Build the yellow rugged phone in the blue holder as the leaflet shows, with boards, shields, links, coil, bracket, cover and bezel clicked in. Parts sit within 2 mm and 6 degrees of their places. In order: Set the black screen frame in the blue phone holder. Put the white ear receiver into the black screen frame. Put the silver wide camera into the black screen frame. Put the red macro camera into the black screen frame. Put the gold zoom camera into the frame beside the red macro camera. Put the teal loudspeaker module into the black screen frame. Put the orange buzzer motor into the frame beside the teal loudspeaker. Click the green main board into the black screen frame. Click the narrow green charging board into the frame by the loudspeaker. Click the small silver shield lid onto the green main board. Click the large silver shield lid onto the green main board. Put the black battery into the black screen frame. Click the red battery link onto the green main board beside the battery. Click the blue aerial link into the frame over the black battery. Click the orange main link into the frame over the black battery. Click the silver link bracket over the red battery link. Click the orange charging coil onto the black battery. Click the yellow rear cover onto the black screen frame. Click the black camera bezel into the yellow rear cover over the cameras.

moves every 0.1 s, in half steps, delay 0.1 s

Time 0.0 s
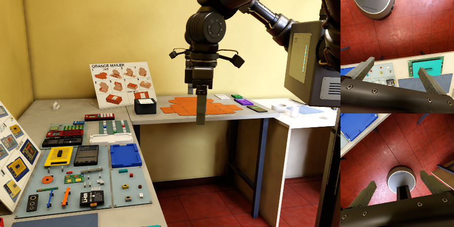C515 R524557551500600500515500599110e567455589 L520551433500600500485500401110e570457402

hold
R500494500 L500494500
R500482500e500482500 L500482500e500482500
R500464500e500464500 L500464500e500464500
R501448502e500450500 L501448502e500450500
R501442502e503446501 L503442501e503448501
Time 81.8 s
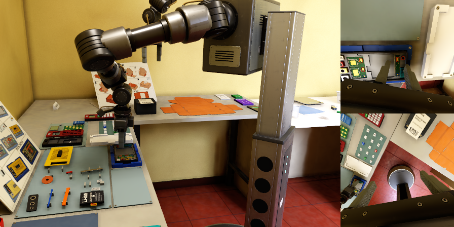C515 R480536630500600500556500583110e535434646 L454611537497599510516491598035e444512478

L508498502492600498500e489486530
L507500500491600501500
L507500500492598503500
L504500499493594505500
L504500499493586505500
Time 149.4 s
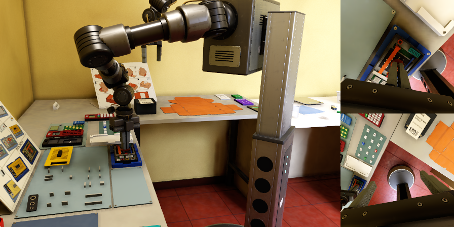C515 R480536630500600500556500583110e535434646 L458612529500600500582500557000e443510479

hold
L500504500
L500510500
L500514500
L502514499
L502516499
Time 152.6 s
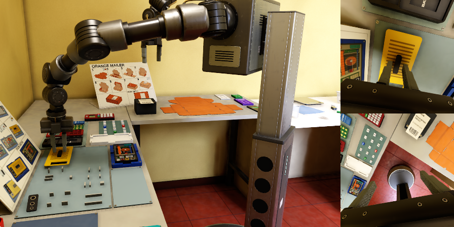C515 R480536630500600500556500583110e535434646 L397611517500600500598500520026e440506490

L500514500
hold
hold
hold
L500500500500500500474
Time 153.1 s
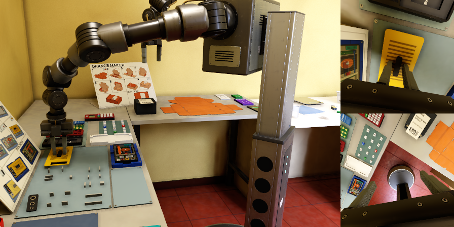C515 R480536630500600500556500583110e535434646 L397613517500600500598500520026e440508491

hold
hold
hold
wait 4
L506478501
L516458501
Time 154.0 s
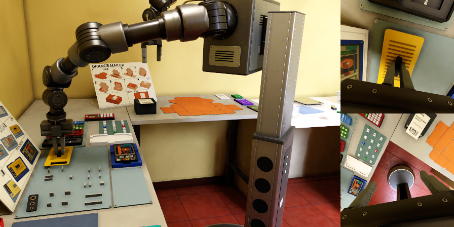C515 R480536630500600500556500583110e535434646 L397613517500600500598500520013e440507490

L551456507
L590472511
L619486515
L625494516e511488452
L629500516
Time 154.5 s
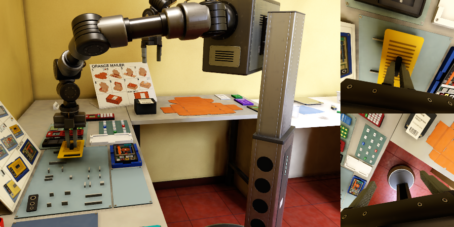C515 R480536629500600500556500583110e535434646 L414606519499600500598501520013e442501476

L631500517
L632500516499498498500
L631500517
L619502515
L599506514
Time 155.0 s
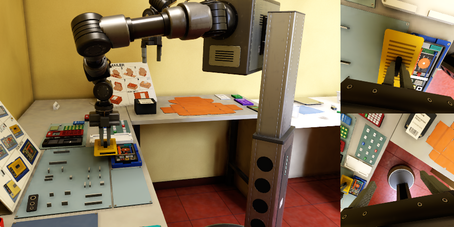C515 R480536630500600500556500583110e535434646 L446606523499600500598501521013e444503473

L567514510
L538522506
L513518501
hold
hold
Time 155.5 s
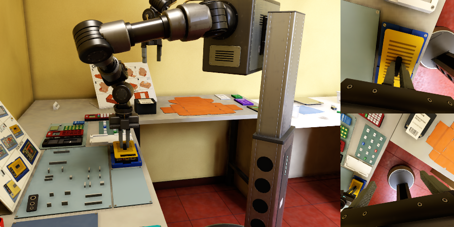C515 R480536630500600500556500583110e535434646 L458610525500600499598500521013e444507476

hold
hold
L498502501
L498506501
L500508500
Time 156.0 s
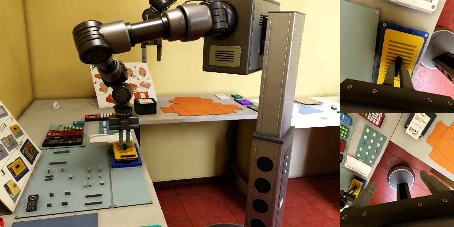C515 R480536630500600500556500583110e535434646 L457610525500600500598500521013e444507476

L502506499
L502504499
L500504500501500502510
L500502500500500500506
hold
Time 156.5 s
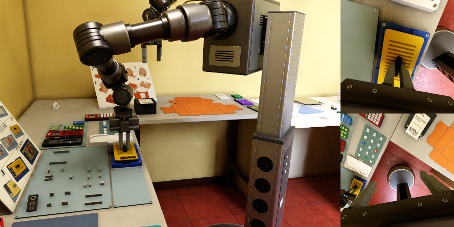C515 R480536630500600500556500583110e535434646 L458611525500600500598500521023e444508475

L501500502500500500500
hold
L501506502
L500510500
L500514500
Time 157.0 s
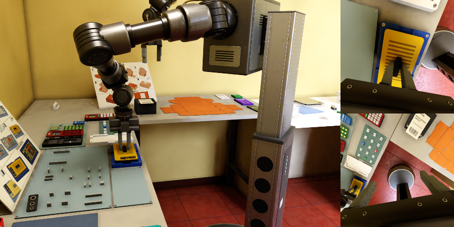C515 R480536630500600500556500583110e535434646 L458611525500600500598500521019e444508476

L500520500
L499526498
L499528498
L499528498
hold
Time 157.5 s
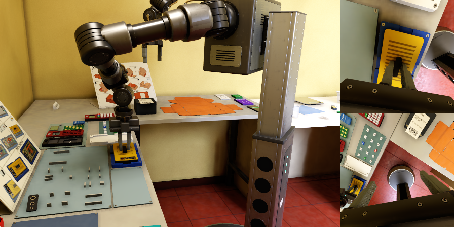C515 R481536630500600500556500583110e535434646 L458612525499600500598501521019e444509476

hold
L499504498
L497482492499494498515e497482492
L481468465499466498500e506468462
L465462434496434498500
L453476403493408497500
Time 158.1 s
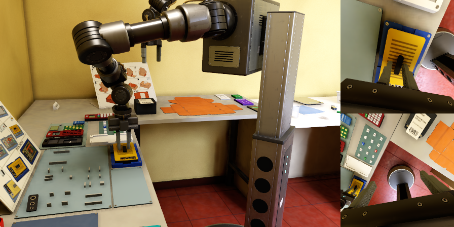C515 R479536630500600500556500583110e535434646 L455608521501600499594500534034e445504469

L446490392492396496500
L440500388494392495500
L438500388495388493500
L440500391495390493500
L442500390497388492500
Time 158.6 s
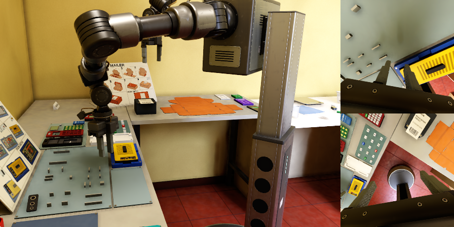C515 R480536630500600500556500583110e535434646 L442606495507600498532500595034e455500450

L443498391499390491500
L441498393502390492500e526490463
L438500392502390492500e521492474
L435500394503390493500
L438500395505392494500
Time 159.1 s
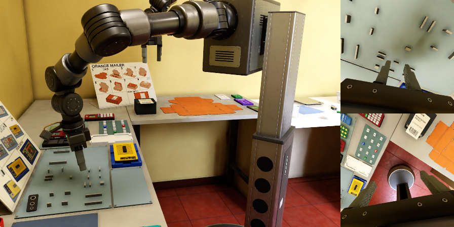C515 R480536629500600500556500583110e535434646 L427606468513599508443501582034e461498441

L435500394507390495500
L435500394507390495500
L434500397506392498500
L440504405506404501500
L449510418506418501500
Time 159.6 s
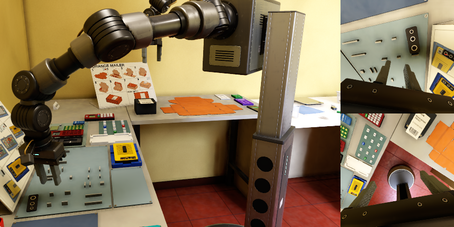C515 R480536629500600500556500583110e535434646 L412606443502597523400502503034e462504441

L469522451503450501500
L486530476500476500500
L497524495e497516509
hold
hold
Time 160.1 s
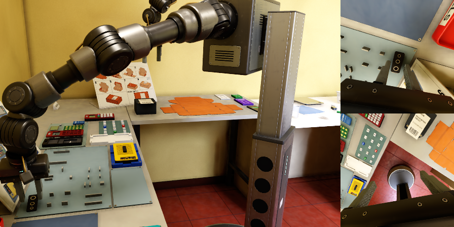C515 R480536630500600500556500583110e535434646 L406611434495597524404502473034e460510445

hold
hold
L499510503499498503500
L499518506501498504500
L501520504
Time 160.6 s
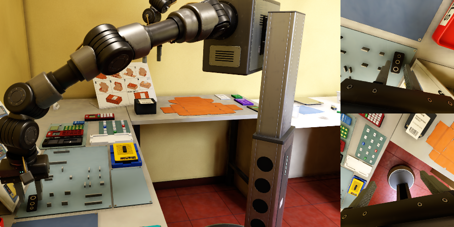C515 R480536630500600500556500583110e535434646 L406612434494597524404501472034e461511445

L501514502
hold
hold
hold
L500500500500500500466
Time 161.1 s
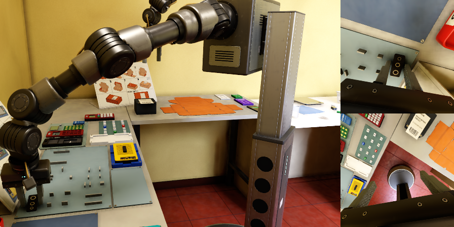C515 R480536630500600500556500583110e535434646 L406614435493597524404500472034e461512445

hold
hold
hold
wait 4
L502476503500502500500
L508454512497506499500
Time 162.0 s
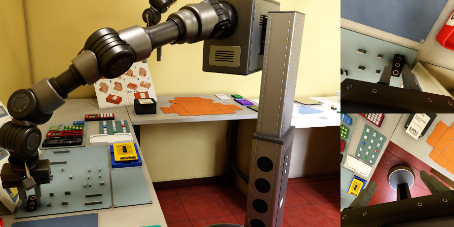C515 R480536629500600500556500583110e535434646 L406614435493597524404500472025e461511444

L533450538496524501500
L561464572494546499500
L582480594492562498500
L587492606490570500500
L589500609490572500500
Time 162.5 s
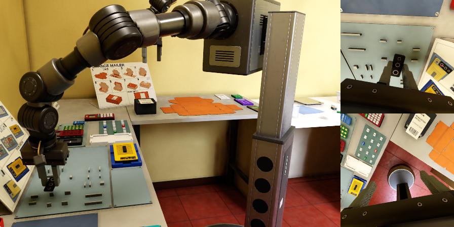C515 R480536629500600500556500583110e535434646 L420606451501598519400499509025e468498434

L590502610491572501500
L588500607491570501500
L588500607491570504500
L587500610492572506500
L588500607493570507500
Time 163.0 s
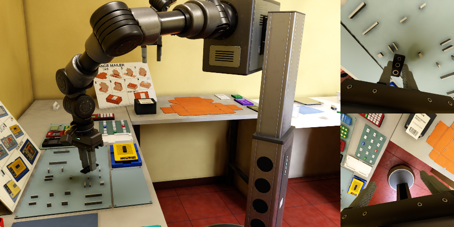C515 R480536629500600500556500583110e535434646 L441606477506600508423499564025e467498435

L586500608495570506500e461524546
L584500605495568506500e453528559
L578500600496566508500e449532571
L570504588496558508500
L546514560499538506500
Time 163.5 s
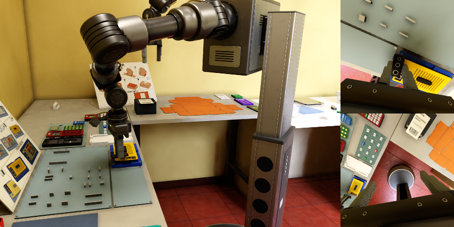C515 R480536630500600500556500583110e535434646 L460606502501600501469500595025e456505449

L527522532499520503500
L510518510500508500500
hold
hold
hold
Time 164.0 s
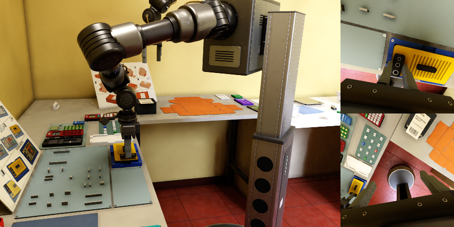C515 R480536629500600500556500583110e535434646 L463609506500600500479500598025e454509454

hold
L500504500
L498506501
L498508501
L500506500
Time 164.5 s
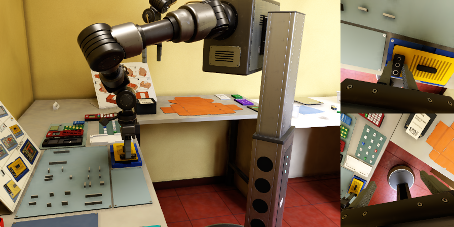C515 R480536629500600500556500583110e535434646 L463610506501600500479500598025e454509454

L500506500
L500504500500500500510
L500502500500500500505
hold
hold
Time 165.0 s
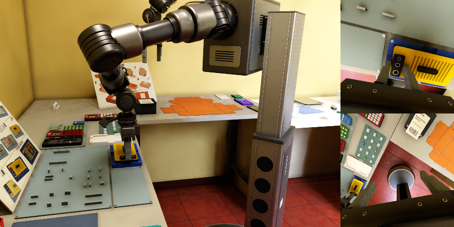C515 R480536630500600500556500583110e535434646 L463611506501600500479500598030e454510454

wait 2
L501498502
L501494502
L501490502499500503500
hold
L500496500
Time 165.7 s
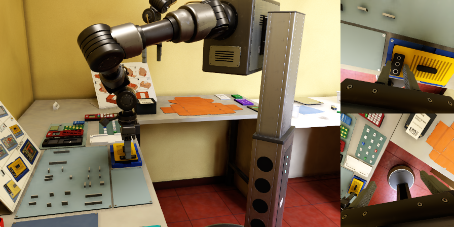C515 R480536630500600500556500583110e535434646 L463610506499600500479500598030e454510454

hold
L500498500500500500470
hold
hold
hold
hold
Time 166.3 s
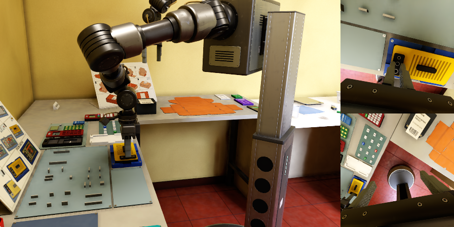C515 R480536630500600500556500583110e535434646 L463610506499600500479500598000e454509454

hold
L502502499
L502506499
L500512500
L500514500
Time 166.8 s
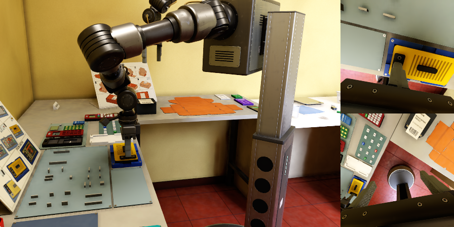C515 R480536630500600500556500583110e535434646 L463611506499600500479500598000e454510454

L500518500
L500522500
L500526500
L498526501
L498526501501500497500
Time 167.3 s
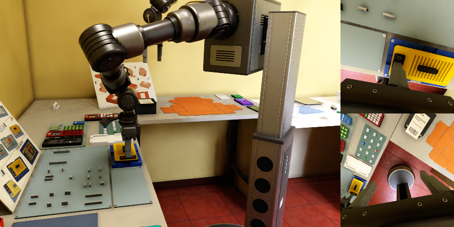C515 R481536630500600500556500583110e535434646 L463611506499600500479500598000e454510454

hold
hold
L500508500
L501486502500500500500
L504456502
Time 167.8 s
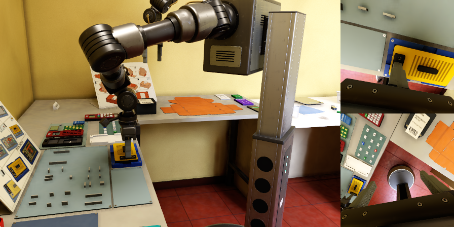C515 R480536630500600500556500583110e535434646 L463610506500600500479500598000e454510454

L511426502501500502540
L531414506500500500540
L547414509500500500540e487464513
L550430512499500498540e479468522
L544448511499500498540e475468534
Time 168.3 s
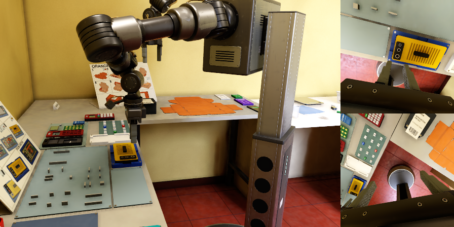C515 R480536630500600500556500583110e535434646 L471592508499600501478499598044e452502454

L532466507499500498536e473456538
L517482503e480462528
Le490476514
hold
hold
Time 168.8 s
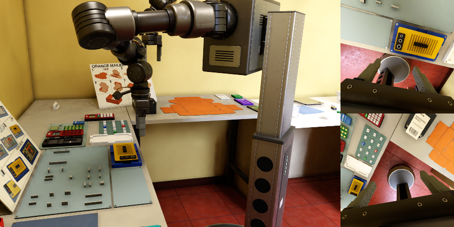C515 R480536630500600500556500583110e535434646 L475587509500600500478500598080e448495460

hold
hold
L502500499
hold
hold
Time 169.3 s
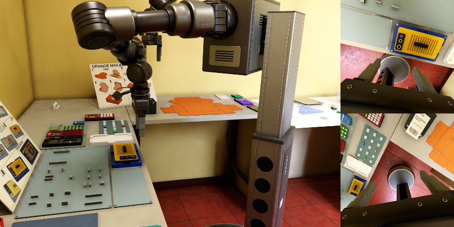C515 R480536630500600500556500583110e535434646 L475587509500600500478500598080e449495459

L500500500
hold
hold
hold
hold
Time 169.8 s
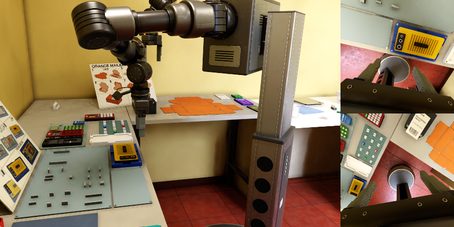C515 R480536630500600500556500583110e535434646 L475587509500600500478500598080e449495459

hold
hold
hold
hold
hold
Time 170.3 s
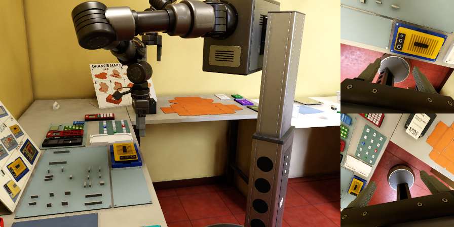C515 R480536630500600500556500583110e535434646 L475587509500600500478500598080e449495459

done
